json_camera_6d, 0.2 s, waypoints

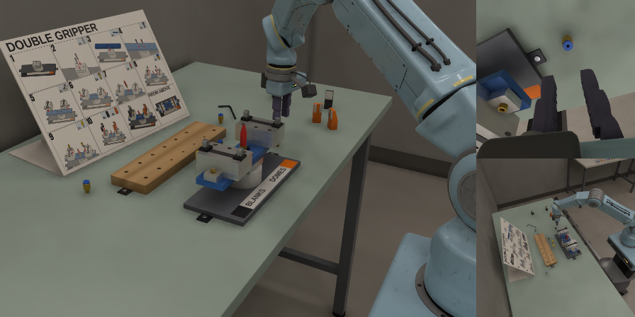R 92 -101 1215, -3 89 45, 64 -33 69, 24. Base. Camera 549, 2 -89 -45
{"arm": {"position": [0.092, -0.101, 1.215], "rotation": [-0.768, -0.310, 0.560, 0.640, -0.333, 0.693], "gripper": 0.024}, "base": [0.000, 0.000, 0.000]}

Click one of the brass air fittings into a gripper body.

{"arm": {"position": [0.093, -0.074, 1.234], "rotation": [-0.776, -0.303, 0.553, 0.630, -0.340, 0.698], "gripper": 0.024}, "base": [0.000, 0.000, 0.000]}
